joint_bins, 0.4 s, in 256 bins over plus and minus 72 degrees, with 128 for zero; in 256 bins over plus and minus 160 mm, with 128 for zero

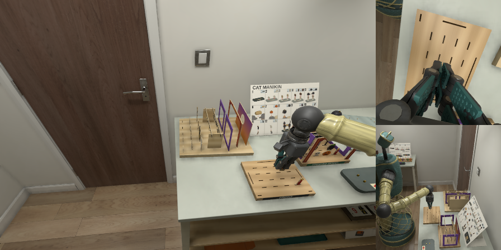R joints 149 89 30 129 -90 -89 -44, 507 -467 125, 0 1 -100, 99 -12 0, 2. Torso joints 613. Base. Camera 135 -15 674, 78 -13 -61, -16 -99 0

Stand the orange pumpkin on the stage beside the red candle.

117 142 134 131 116 124 119 0 128 128 128 128
